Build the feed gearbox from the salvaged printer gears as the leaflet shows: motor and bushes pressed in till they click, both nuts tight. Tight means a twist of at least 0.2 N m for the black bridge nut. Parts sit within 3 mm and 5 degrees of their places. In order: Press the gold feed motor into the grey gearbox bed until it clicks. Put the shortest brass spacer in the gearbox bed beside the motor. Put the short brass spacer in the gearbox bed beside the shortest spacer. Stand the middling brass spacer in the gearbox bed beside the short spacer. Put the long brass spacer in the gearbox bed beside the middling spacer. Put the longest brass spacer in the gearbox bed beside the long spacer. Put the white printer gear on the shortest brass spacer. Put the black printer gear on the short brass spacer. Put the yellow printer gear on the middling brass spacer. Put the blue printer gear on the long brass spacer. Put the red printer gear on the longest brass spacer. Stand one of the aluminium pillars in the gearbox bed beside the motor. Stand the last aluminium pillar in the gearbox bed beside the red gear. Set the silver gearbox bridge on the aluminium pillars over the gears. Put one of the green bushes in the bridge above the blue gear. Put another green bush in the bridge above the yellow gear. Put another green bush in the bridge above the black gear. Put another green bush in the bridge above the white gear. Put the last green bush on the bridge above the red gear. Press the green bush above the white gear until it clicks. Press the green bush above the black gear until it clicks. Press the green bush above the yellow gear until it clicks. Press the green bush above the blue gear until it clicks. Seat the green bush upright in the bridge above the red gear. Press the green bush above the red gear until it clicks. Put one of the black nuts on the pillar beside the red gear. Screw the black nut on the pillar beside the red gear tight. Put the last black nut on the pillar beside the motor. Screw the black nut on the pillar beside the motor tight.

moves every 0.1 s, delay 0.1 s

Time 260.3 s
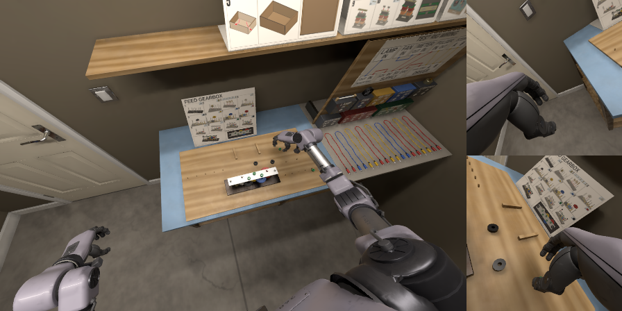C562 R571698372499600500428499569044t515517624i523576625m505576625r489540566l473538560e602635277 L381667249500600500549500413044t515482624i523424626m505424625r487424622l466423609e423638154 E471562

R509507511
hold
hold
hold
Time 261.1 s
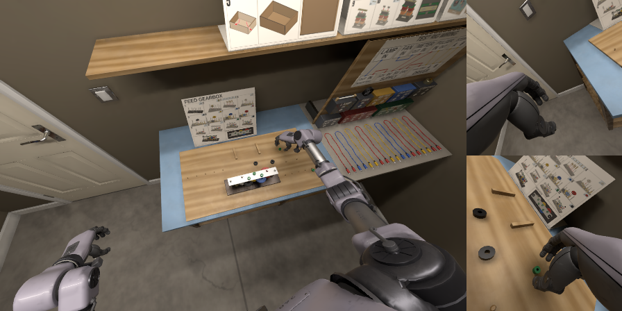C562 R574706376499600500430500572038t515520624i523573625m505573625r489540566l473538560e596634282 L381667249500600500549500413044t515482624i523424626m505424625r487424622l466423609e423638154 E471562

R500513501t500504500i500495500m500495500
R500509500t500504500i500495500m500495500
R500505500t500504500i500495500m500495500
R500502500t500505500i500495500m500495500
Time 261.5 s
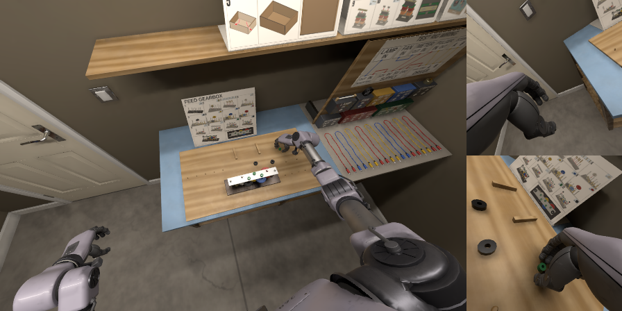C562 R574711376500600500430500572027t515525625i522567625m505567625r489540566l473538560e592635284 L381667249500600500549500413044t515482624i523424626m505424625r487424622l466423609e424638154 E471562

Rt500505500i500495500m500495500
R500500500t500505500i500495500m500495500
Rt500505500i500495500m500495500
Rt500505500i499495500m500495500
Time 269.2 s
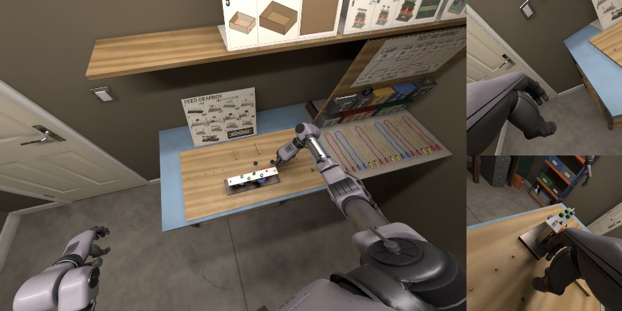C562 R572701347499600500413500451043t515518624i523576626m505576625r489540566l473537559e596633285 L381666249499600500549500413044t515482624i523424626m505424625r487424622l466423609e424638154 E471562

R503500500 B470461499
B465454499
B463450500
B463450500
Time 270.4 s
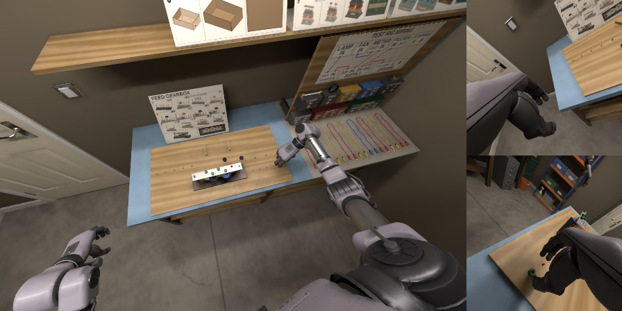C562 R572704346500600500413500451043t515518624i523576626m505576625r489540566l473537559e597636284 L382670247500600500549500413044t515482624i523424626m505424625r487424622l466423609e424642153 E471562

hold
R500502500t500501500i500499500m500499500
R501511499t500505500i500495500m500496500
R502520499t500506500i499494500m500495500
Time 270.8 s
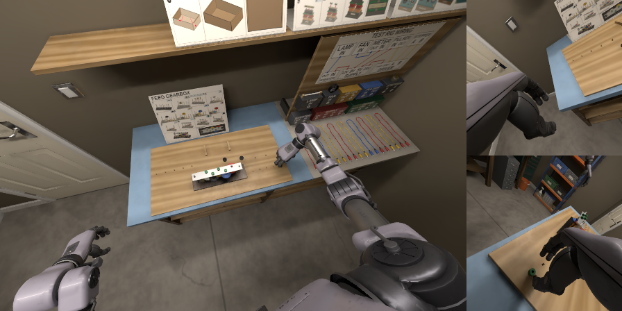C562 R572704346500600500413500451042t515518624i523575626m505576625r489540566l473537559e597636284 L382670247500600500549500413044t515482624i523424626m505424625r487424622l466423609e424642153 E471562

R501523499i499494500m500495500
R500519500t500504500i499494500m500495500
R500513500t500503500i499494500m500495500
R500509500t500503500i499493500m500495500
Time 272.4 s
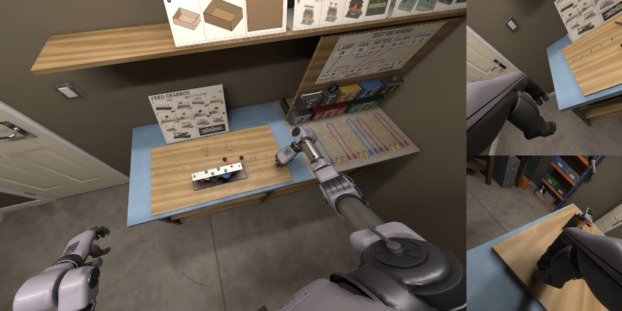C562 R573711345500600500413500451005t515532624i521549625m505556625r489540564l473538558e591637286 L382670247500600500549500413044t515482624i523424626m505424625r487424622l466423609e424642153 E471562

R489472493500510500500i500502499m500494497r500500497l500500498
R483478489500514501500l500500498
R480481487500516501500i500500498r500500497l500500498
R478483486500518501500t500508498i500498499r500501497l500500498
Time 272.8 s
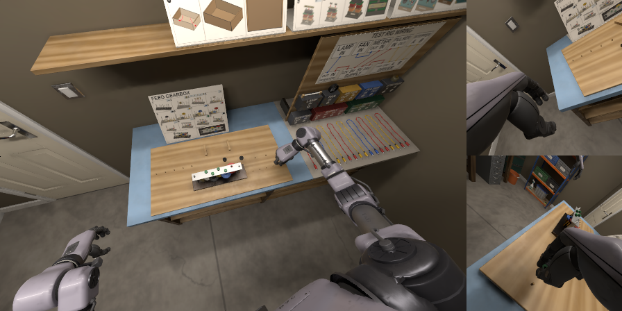C562 R568701342500600501407501464004t516535624i521551624m505558625r489540561l473538555e602636278 L382670247500600500549500413044t515482624i523424626m505424625r487424622l466423609e424641153 E471562

R478484486500518502500
R479484487500517502500r500501497l500501498
R478483487500517502500
R478483487500518501500
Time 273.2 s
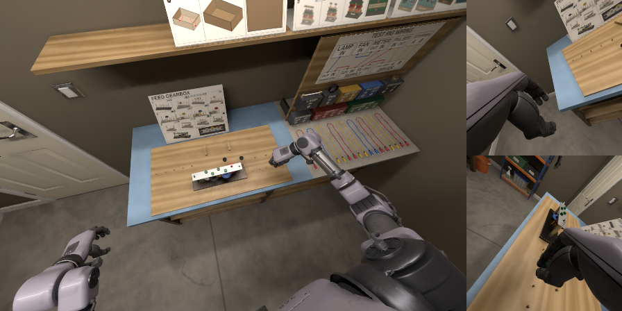C562 R559694337499600501401500488004t516535624i521550625m505558625r488541557l473538553e612635269 L382670247500600500549500413044t515482624i523424626m505424625r487424622l466423609e424641153 E471562

R478483486500518501500r500501499l500501498
R479484486500517501500
R479485487501517501500
R483490490501514501500
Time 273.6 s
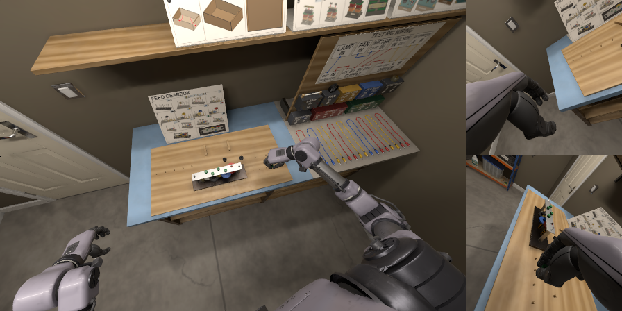C562 R550687331499600502401499514004t515535624i521550625m505558625r488542556l472539551e617635262 L382670247500600500549500413044t515482624i523424626m505424625r487424622l466423609e424642153 E471562

R487495492500510501500
R493498496500505501500
hold
hold
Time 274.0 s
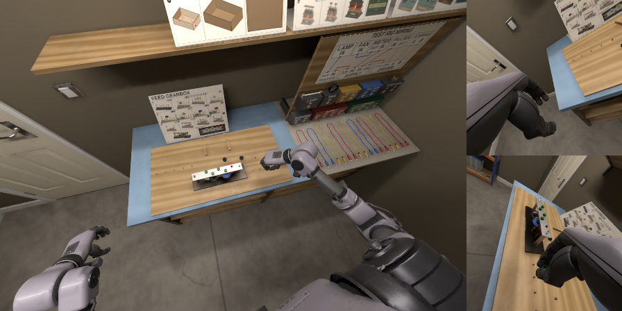C562 R545684328498600503403497526004t515535624i521550625m505558625r488542556l472539551e615638256 L382670247500600500549500413044t515482624i523424626m505424625r487424622l466423609e424642153 E471562

hold
B501501500
B505507500
B513517500
Rt499508497i500499499m500492496l500501500 B522529500
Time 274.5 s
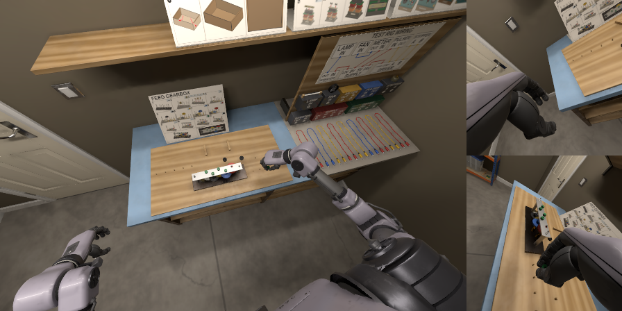C562 R545684329498600503403498526004t515535624i521550625m505558625r488542556l472539551e615638256 L381670247500600500549500413044t515482624i523424626m505424625r487424622l466423609e424642153 E471562

B530540500
B535546500
R499500500 B537549500
B538549499
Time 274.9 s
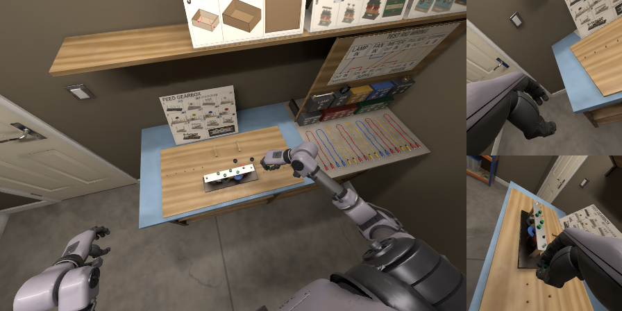C562 R542681327498600503403497526004t515534624i521550624m505557625r488542556l472540551e612635255 L378667246500600500549500413044t515482624i523424626m505424625r487424622l466423609e421638152 E471562

B534544499
B527536500
B519525500
B510513500
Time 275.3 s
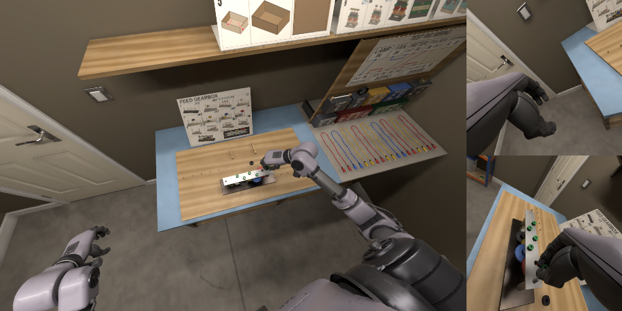C562 R548681332498600503404497528004t515534624i521550624m505557625r488542556l472540551e617635259 L383666254500600500548500412044t515482624i523424626m505424625r487424622l466423609e424638158 E471562

hold
hold
hold
hold
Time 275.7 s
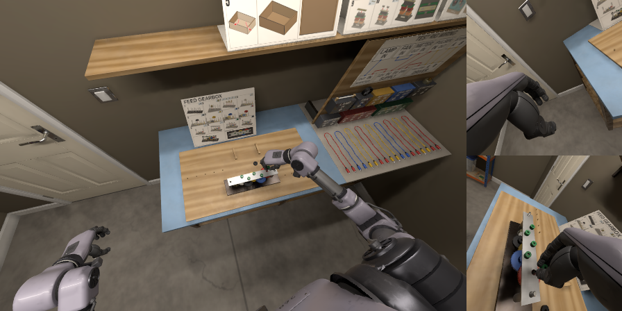C562 R545681330498600503403498526004t515534624i521550624m505557625r488542556l472540551e615635257 L381667249500600500549500413044t515482624i523424626m505424625r487424622l466423609e424638154 E471562

hold
R500501499501500500500
R499507497504500499500
R498512494507501498500
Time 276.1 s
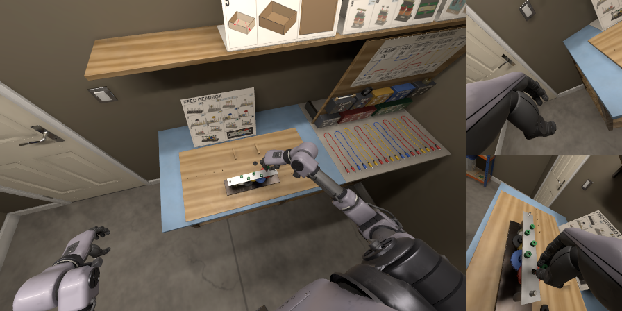C562 R544682330498600504403497526004t515534624i521550624m505557625r488542556l472540551e615635257 L381667249500600500549500413044t515482624i523424626m505424625r487424622l466423609e423638154 E471562

R498510494i500500501
hold
hold
hold
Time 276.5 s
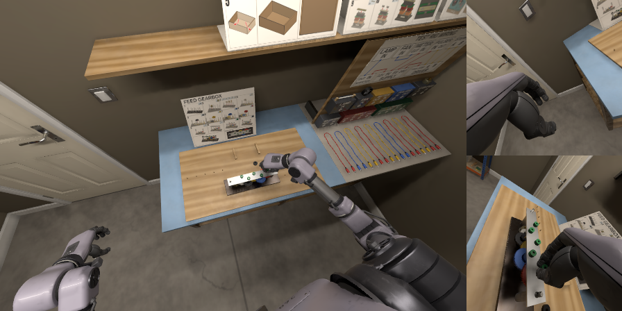C562 R544685328500600509404497527005t515534623i521551625m505557625r488542556l472540551e612638252 L381667249500600500549500413044t515482624i523424626m505424625r487424622l466423609e423638154 E471562

hold
hold
R501500501
hold
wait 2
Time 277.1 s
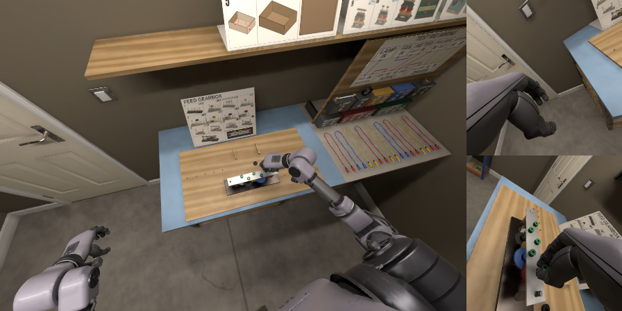C562 R544685328500600509404497527004t515534623i521551625m505557625r488542556l472540551e612638252 L381667249500600500549500413044t515482624i523424626m505424625r487424622l466423609e423638154 E471562

R500500499503500503500
R501500499506499506500
R501500498507499508500
R501499498507500508500
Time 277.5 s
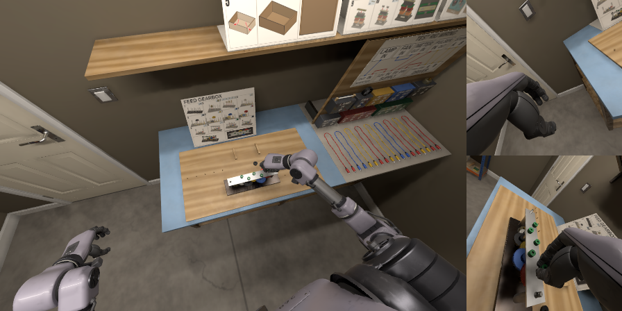C562 R544685328496599513404492526004t515534623i521551625m505557625r488542556l472540551e615636251 L381667249500600500549500413044t515482624i523424626m505424625r487424622l466423609e423638154 E471562

R500500498507500508500
R501500498507500507500
R500500499506500508500
R500500498506499508500
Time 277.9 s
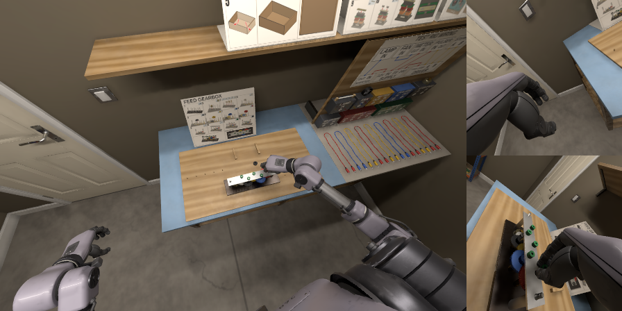C562 R544685328485596523405480524004t515534623i521551625m505557625r488542556l472540551e621632248 L381667249500600500549500413044t515482624i523424626m505424625r487424622l466423609e423638154 E471562

R501500499507499507500
R501500498506500507500
R500501499504500505500
R500503500
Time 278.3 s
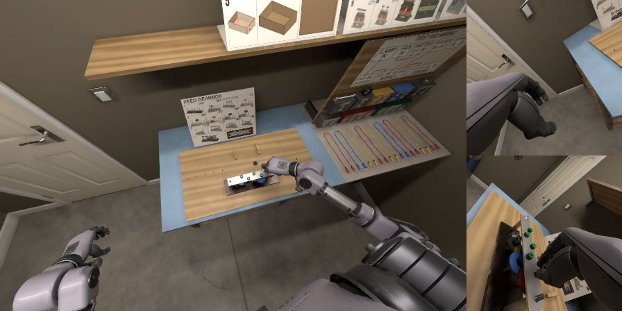C562 R543684328475592531408468521004t515534623i521551625m505557625r488542556l472540551e625628246 L381667249500600500549500413044t515482624i523424626m505424625r487424622l466423609e423638154 E471562

hold
R500501500
hold
hold
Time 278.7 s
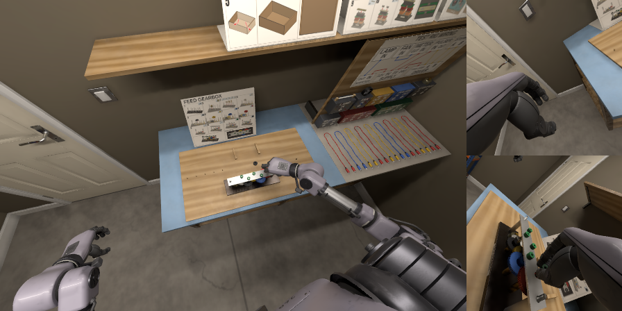C562 R543685328473591532408466521004t515534623i521551625m505557625r488542556l472540551e625628246 L381667249500600500549500413044t515482624i523424626m505424625r487424622l466423609e423638154 E471562

R500499500497499502500
R501499500495499504500
R502498500494498505500
R502498499493498506500
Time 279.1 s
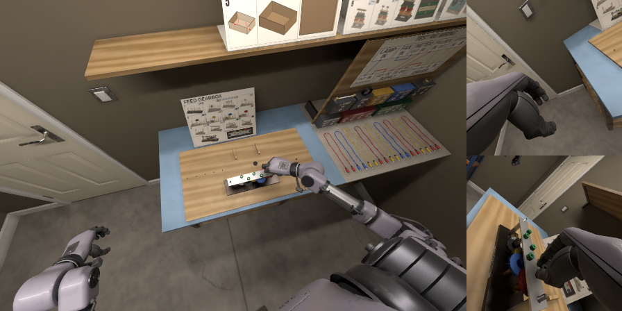C562 R544685327470591528409463521004t515534623i521551625m505557625r488542556l472540551e627627248 L381667249500600500549500413044t515482624i523424626m505424625r487424622l466423609e423638154 E471562

R502498500493498506500
R502498500494498505500
R500500500496499503500
R500502500
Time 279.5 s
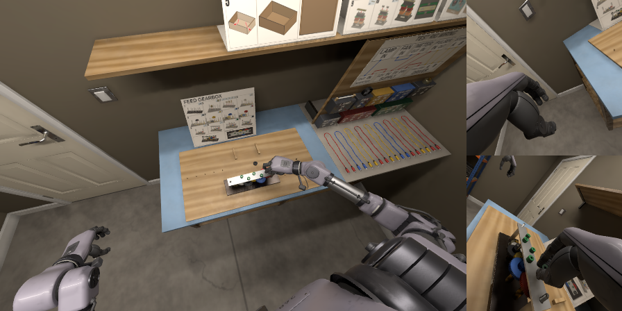C562 R544684327462591519412459522004t515534623i521551625m505557625r488542556l472540551e630621254 L381667249500600500549500413044t515482624i523424626m505424625r487424622l466423609e423638154 E471562

hold
hold
hold
R501501500496498505500
R503501501493497509500
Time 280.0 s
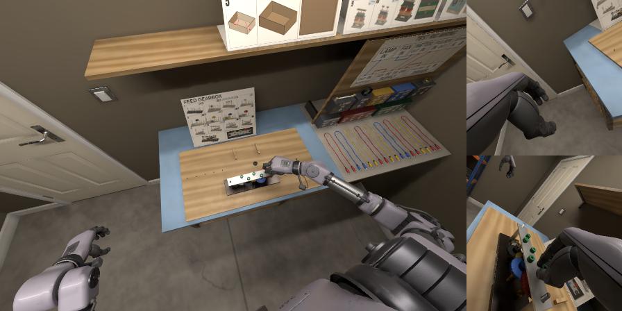C562 R544685327462591518412458523004t515534623i521551625m505557625r488542556l472540551e630622254 L381667249500600500549500413044t515482624i523424626m505424625r487424622l466423609e423638154 E471562

R503501502494498507500
R501502501
R499505499
R500505500
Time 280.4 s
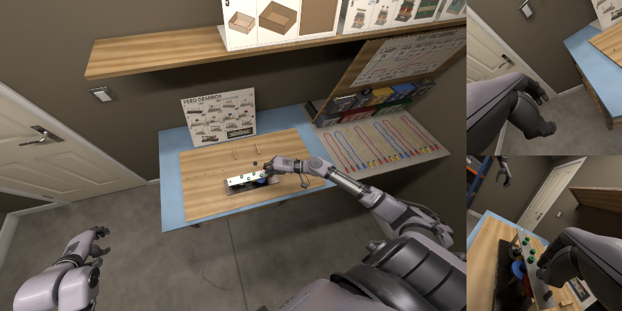C562 R544685327454588511415453524004t515534623i521551625m505557625r488542556l472540551e629620258 L381667249500600500549500413044t515482624i523424626m505424625r487424622l466423609e423638154 E471562

hold
Rt499508498i500499499m500491496
hold
hold
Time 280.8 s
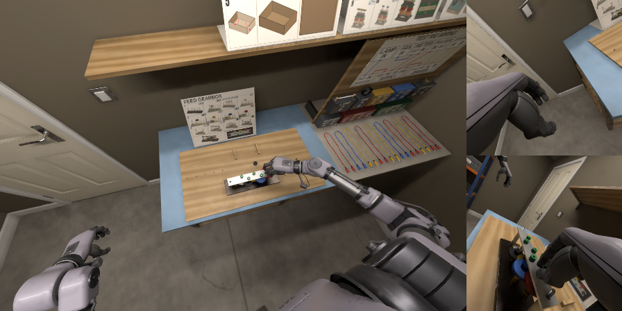C562 R544686327454588511415453524004t515535623i521551625m505558625r488542556l472540551e629622257 L381667249500600500549500413044t515482624i523424626m505424625r487424622l466423609e423638154 E471562

R500502501
R500504500
R500504500
hold
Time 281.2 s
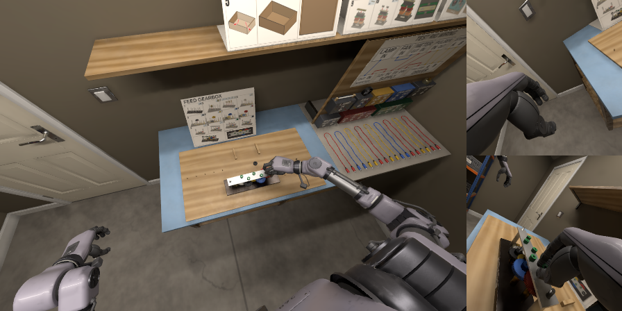C562 R544687327454588511415453523004t515535623i521551625m505558625r488542556l472540551e628622257 L381667249500600500549500413044t515482624i523424626m505424625r487424622l466423609e423638154 E471562

hold
hold
R500504501t499503499m500496498
Rt499500500i500499500m500499500
Rt500499500i500501500m500501500
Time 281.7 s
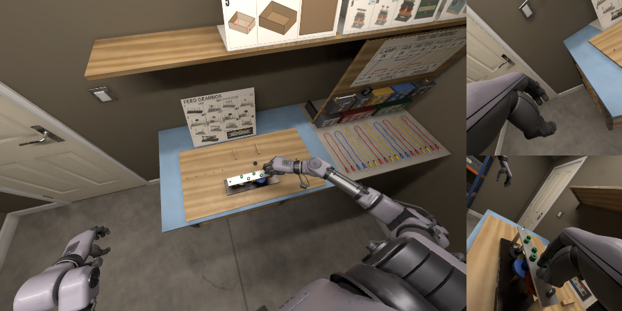C562 R544687327454588511415453523004t515536623i521552625m505559626r488542556l472540551e628622257 L381667249500600500549500413044t515482624i523424626m505424625r487424622l466423609e423638154 E471562

hold
R500501500t500497500i500501499
R500499500m500500499
R499492500t499492501i500505500m500504499
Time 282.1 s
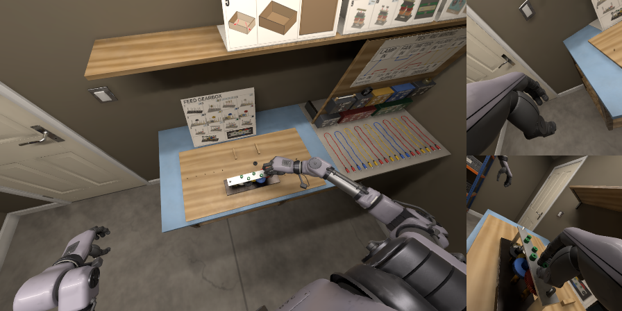C562 R544687327454588511415453523006t516536623i521554625m505561626r488542556l472540551e628622257 L381667249500600500549500413044t515482624i523424626m505424625r487424622l466423609e423638154 E471562

R499487500t499486501i501514500m500508499r500498505l500499504
R500489500t500487501i501516500m500509499r500497506
Rt500493501i501511500m500505500r500497507l500499504
Rt500499501r500500505l500499504
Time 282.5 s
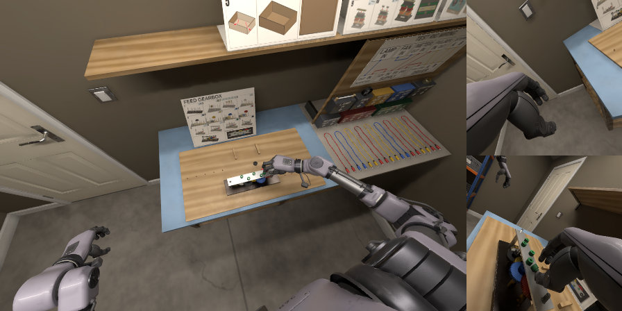C562 R544683327454588511415453524027t515524624i522565625m505568625r489541560l473539554e631618259 L381667249500600500549500413044t515482624i523424626m505424625r487424622l466423609e423638154 E471562

Rt500502501i500501501r500501504l500499504
Rt500502500l500499504
hold
hold
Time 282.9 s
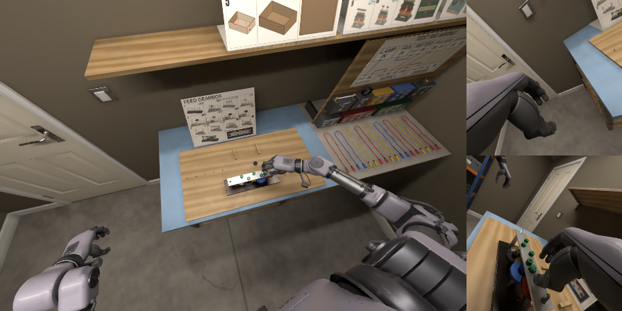C562 R544683327454588511415453524031t515524625i523570625m505570625r489540565l473538558e631618259 L381667249500600500549500413044t515482624i523424626m505424625r487424622l466423609e423638154 E471562

R499489500t500502500i500498500m500499500
R496480500500499499500t500505500i499494500m500495500
R487481498500497495500
R477490495500495491500t500505500i499494500m500495500
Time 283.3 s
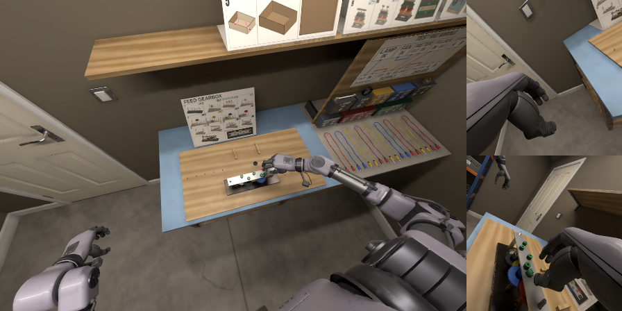C562 R544679327454588511415453523027t515526624i522568626m505568625r489541566l473538560e633614261 L381667249500600500549500413044t515482624i523424626m505424625r487424622l466423609e423638154 E471562

R469495494500494488500t500504500i499494500m500495500
R465497495500494485500t500504500i499494500m500495500
R464500495499494484500t500504500i499494500m500495500
R462502494499493484500t500504500i499493499m500495500
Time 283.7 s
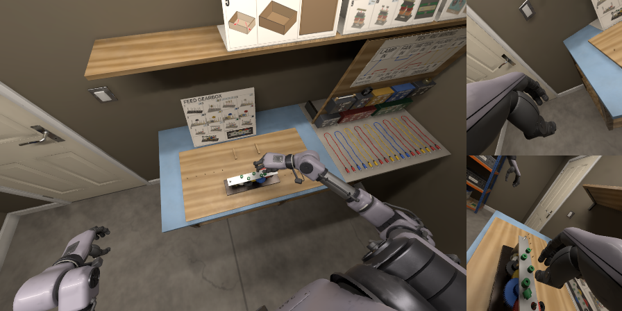C562 R533676324468595507407467516014t515531624i522560626m505562625r489541566l473538560e620631256 L381667249500600500549500413044t515482624i523424626m505424625r487424622l466423609e424638154 E471562

R464504495499492484500t500504500i499493499m500495500
R463507494498492484500t500505500i499494500m500495500
R467508494497493486500t500505500m500495500
R474507495498494489500t500505500m500495500
